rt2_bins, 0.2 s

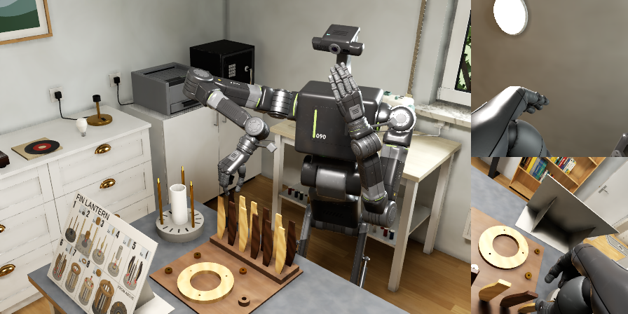R 402 -255 1083, 5 -3 -100, 86 -51 6, 15, tips 15 25 124, 15 65 126, 6 44 74, -10 40 66, -22 39 60. L 221 38 1453, -58 -62 53, -65 -4 -76, 96, tips 15 12 123, 21 -106 124, 4 -106 125, -13 -107 122, -28 -104 102. Base. Camera 1668 295 1885, -83 -35 -44, -39 92 0

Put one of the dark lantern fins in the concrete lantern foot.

0 128 130 115 128 127 147 227 128 129 128 128 128 128 128 128 128 128 128 128 128 128 128 128 127 128 128 128 128 0 128 128 128 128 128 128 128 128 128 128 128 128 128 128 128 128 128 128
